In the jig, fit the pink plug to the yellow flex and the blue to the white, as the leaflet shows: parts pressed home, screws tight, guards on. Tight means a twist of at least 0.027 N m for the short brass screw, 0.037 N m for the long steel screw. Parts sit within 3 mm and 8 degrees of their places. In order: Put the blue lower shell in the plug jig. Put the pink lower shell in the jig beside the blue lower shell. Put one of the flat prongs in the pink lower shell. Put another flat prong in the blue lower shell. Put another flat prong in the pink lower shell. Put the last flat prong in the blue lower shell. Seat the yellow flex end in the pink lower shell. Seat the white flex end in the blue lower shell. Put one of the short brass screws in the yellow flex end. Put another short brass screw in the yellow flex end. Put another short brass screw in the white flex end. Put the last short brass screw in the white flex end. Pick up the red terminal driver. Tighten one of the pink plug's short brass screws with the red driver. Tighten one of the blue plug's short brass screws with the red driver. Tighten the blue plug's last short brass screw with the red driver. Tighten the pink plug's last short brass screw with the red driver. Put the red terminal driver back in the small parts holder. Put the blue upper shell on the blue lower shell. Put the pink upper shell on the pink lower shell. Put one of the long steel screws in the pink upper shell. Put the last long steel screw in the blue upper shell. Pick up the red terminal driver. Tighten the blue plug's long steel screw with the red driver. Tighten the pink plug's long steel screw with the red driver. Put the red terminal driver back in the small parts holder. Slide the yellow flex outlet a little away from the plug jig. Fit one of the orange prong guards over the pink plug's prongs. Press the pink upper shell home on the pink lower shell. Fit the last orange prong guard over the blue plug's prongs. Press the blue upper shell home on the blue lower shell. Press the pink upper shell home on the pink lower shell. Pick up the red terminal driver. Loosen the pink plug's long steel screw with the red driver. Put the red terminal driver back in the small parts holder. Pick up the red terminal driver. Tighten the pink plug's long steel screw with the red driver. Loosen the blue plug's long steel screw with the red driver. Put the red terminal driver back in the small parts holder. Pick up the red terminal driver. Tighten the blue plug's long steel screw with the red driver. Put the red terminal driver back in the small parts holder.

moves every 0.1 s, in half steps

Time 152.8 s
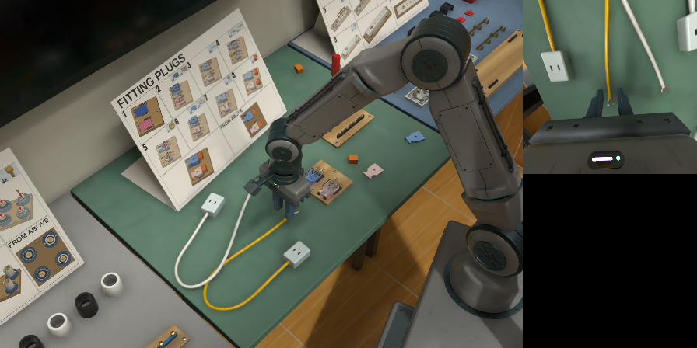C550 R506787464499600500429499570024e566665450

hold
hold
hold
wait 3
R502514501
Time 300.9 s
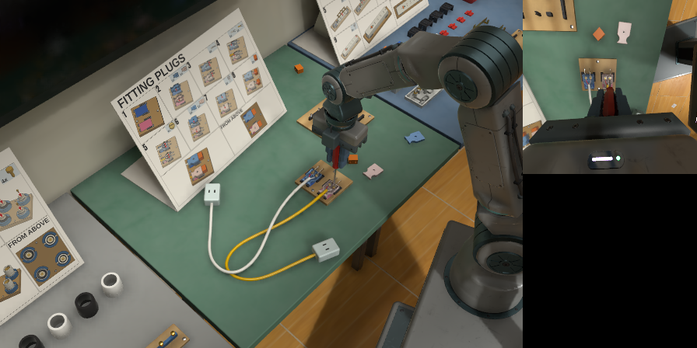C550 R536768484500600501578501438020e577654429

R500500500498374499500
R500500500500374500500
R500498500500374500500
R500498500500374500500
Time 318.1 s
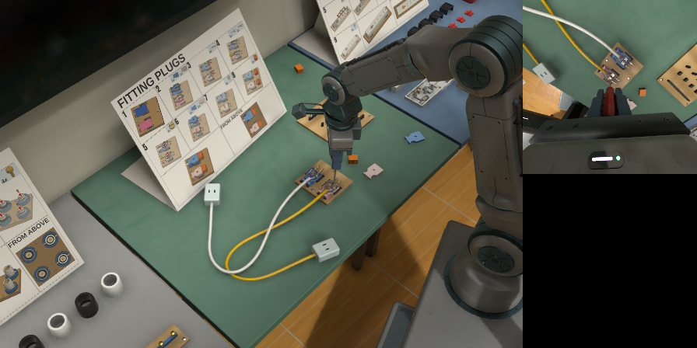C550 R536768485499600501489499599020e582654434

R500504500500424500500
R500504500500468500500
R501502496
R502502494500502500500
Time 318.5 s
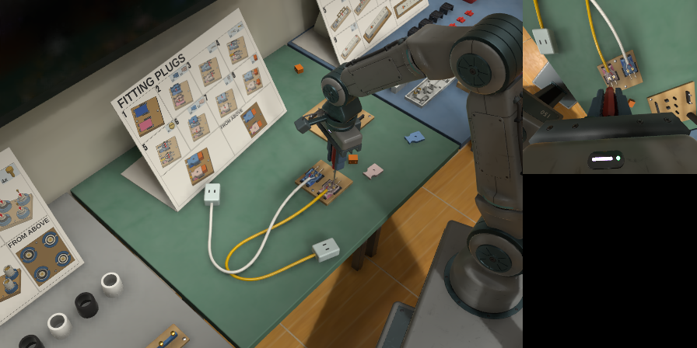C550 R536769485499600501456499590020e582654435

R501504496500510500500
R500504500500518500500
R499502502498514499500
hold
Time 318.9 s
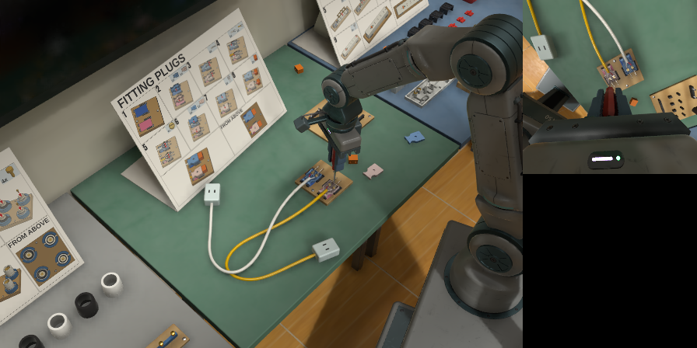C550 R536769484499600501464499593020e582654435

hold
hold
R502502501500550500500e489502490
R502502501500600500500
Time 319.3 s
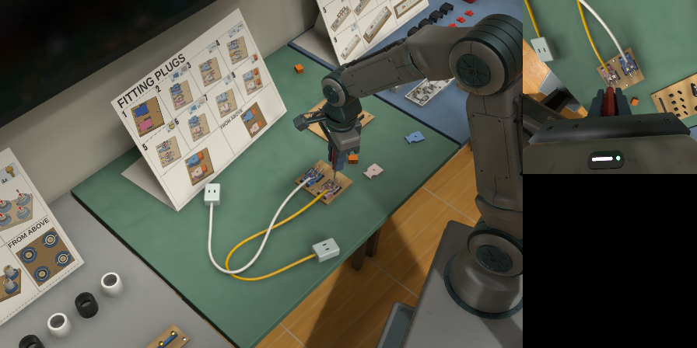C550 R536769484499600500475499597020e581654434

R500502500501626498500
R500502500501628498500
R499502502500628500500
R502502501500628500500
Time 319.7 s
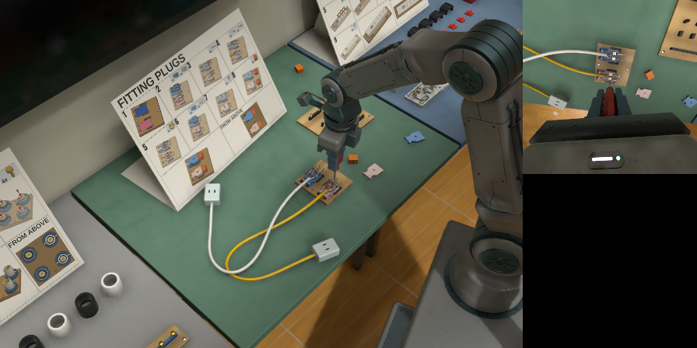C550 R535769484500600501550499587020e579654432

R502502501500628500500
R502502501500628500500
R502502501500628500500
R502502501500626500500
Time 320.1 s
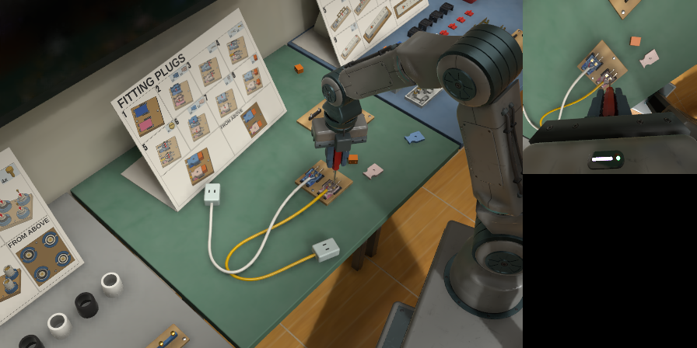C550 R536769485500600501600500503020e576655429

R502502501500626500500
R501502498500626500500
R501502498500626500500
R501502498500618500500
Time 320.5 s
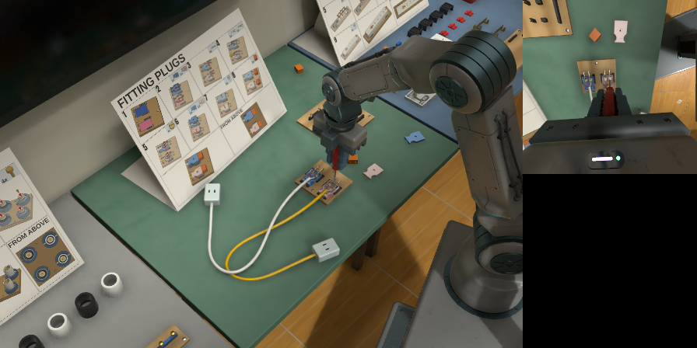C550 R536769485500600501565501424020e573656426

R500502500500578500500
hold
hold
R500502500500502500500
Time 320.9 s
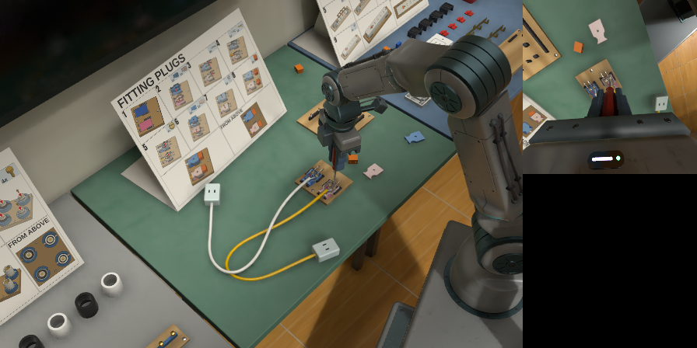C550 R536769484500600501536501407021e571656425

hold
hold
R500502500500488500500
R500500500500480500500
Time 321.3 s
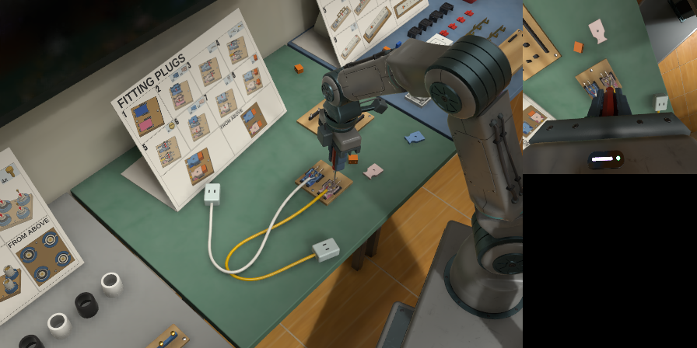C550 R536769484500600501538501408020e572656425

R500494500500482500500
R501488504
R501476522
R505470544
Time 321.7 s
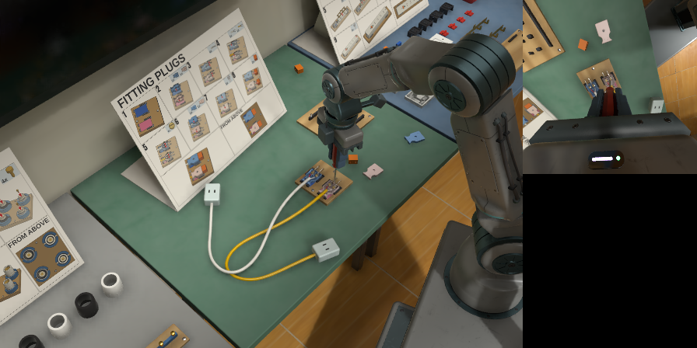C550 R536767486500600501545501411020e573655425

R505472573498498499500
R506480597500496500500
R505486611500496500500
R509488614
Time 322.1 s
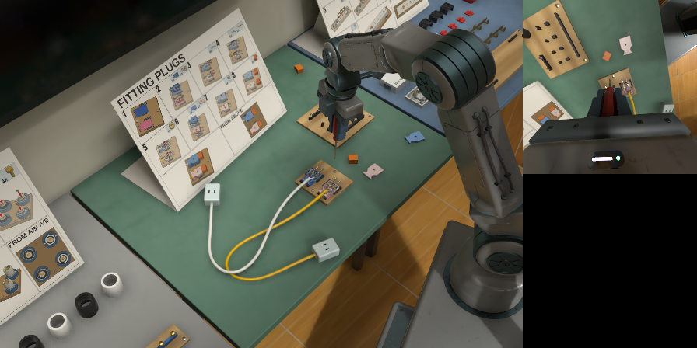C550 R538762504500600500547500412020e567659434

R509488614500498500500
R507488614500496500500
R507488614
R509488614502496501500
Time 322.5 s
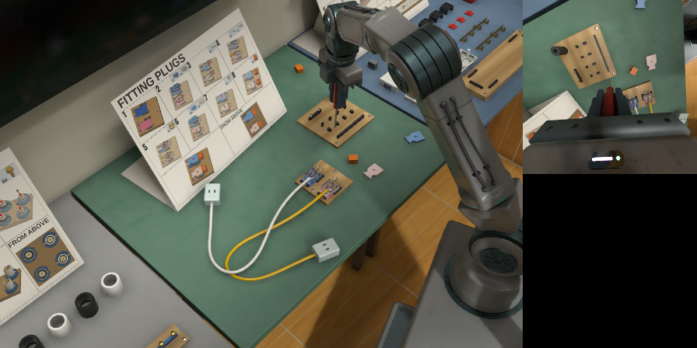C550 R539759527501600500549500413020e560668449

R509488614
R507488612502498501500
R507492606500498500500
R506494597
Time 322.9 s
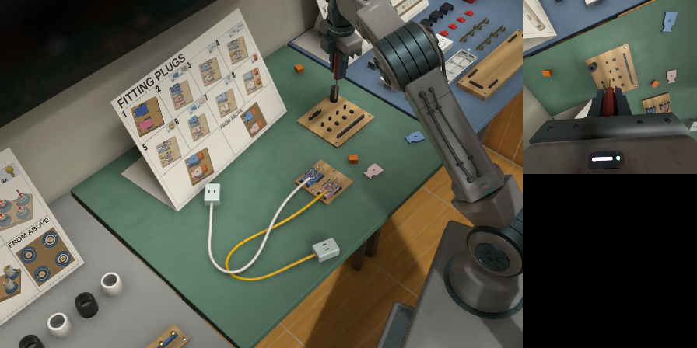C550 R541757550501600500551500414020e559679466

R505500573501498503500
R503504547
R501502522502498501500
hold
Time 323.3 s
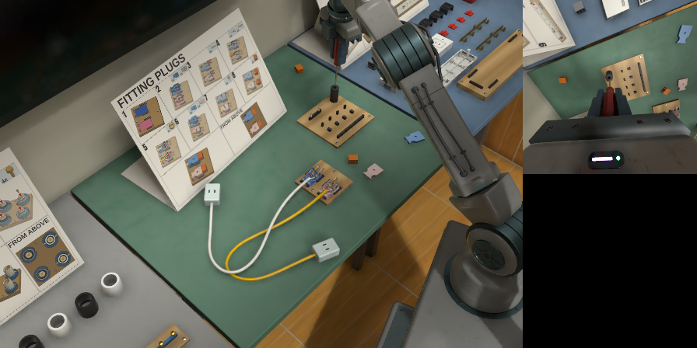C550 R542757561500600501552500414020e560687476

hold
hold
hold
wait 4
R500506500
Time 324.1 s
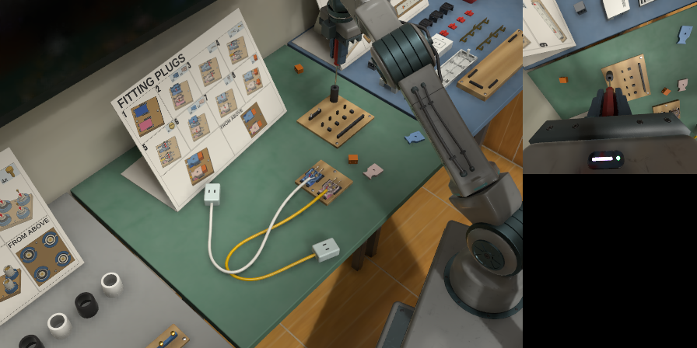C550 R542757561500600501552501414020e560687475

R500510500
R500514500
R500512500
R500508500
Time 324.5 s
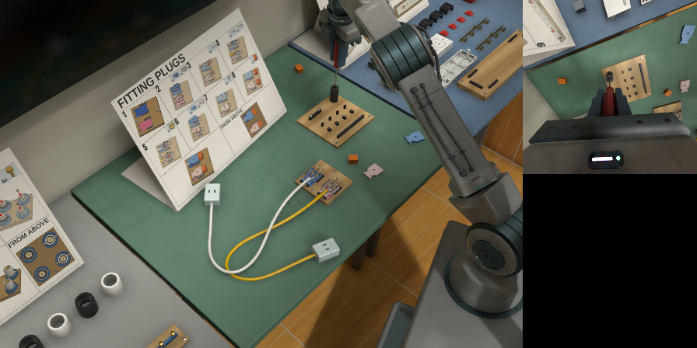C550 R542759561500600501552501414020e559688476

hold
hold
hold
R500512500
R500526500
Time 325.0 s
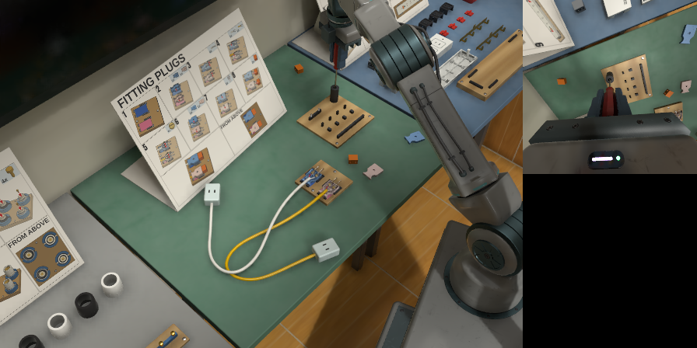C550 R542762561500600501552500414020e559688476

R500542500
R500546500e487516502
R501540498
R500528500500500500516
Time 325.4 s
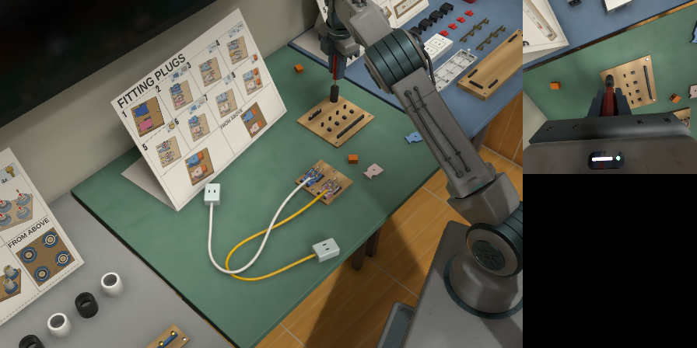C550 R542770561501600501552500414020e557691477

R500516500
hold
hold
hold
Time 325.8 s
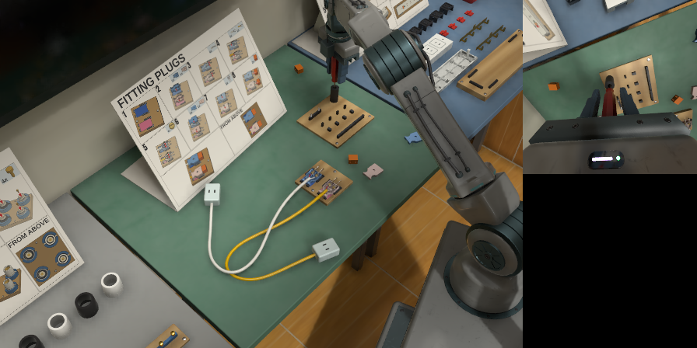C550 R542771561500600501552500414036e557692477

hold
R502490501
R502476501
R500452500
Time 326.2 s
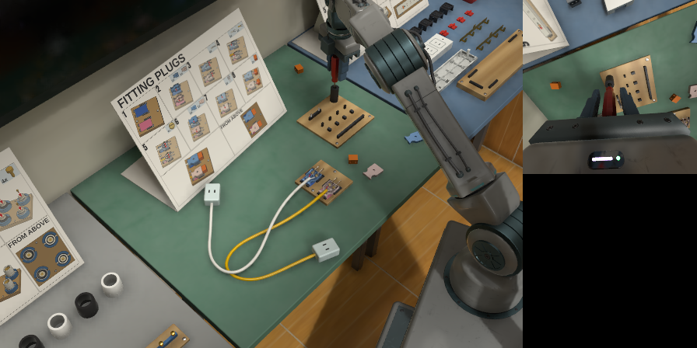C550 R542768561500600501552500414036e557691477

R500434500
R500420500
R503420499
R506428494
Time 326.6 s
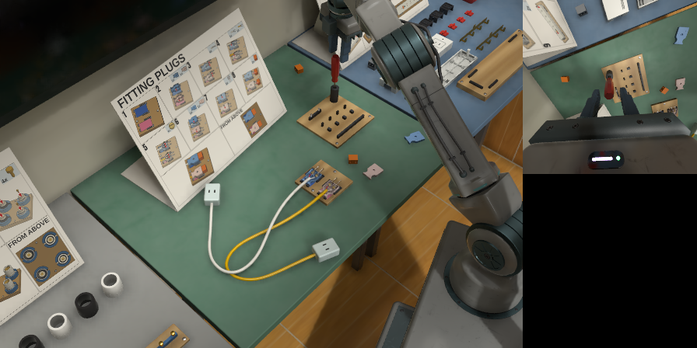C550 R543753561500600501552501414036e560687475

R517440487500502500508
R544450470500504500500
R568460453500506500500
R585474442500508500500
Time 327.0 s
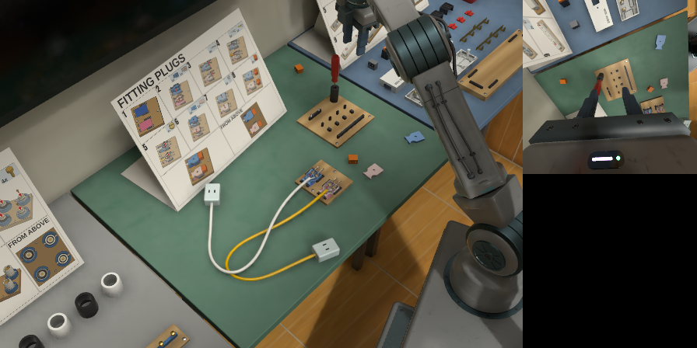C550 R551744556500600501549501413044e564678468

R588490437500508500500
R592498438498508499500
R592500438498508499500
R592502438500508500500
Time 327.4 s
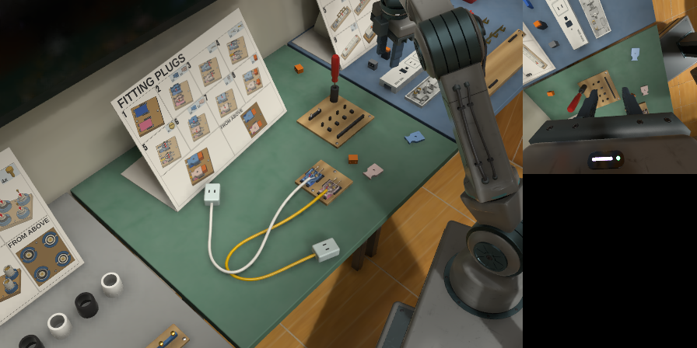C550 R571743541500600501544501410044e573665456

R588508437500508500500
R580532444498508499500
R568560455499506497500
R551586468e499502504
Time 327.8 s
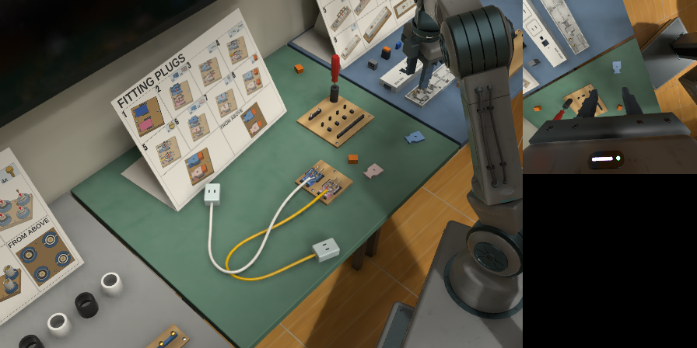C550 R587751530500600501539501408044e580659449

R536598474500502500500
R522608484
R516608490500502500500
R508604494
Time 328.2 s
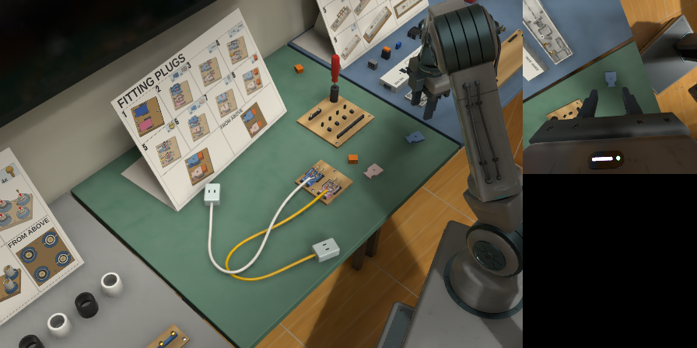C550 R591773527500600501538501408044e577663455

R506596496
R503574497
R503550499
R500524500
